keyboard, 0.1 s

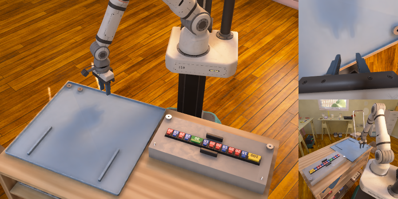R -225 1118 1273, 1 100 -1, -66 1 75, 38. Base. Camera 2003, -1 68 73, 100 2 0

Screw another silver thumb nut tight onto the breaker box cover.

> a21 f3 w12 q9
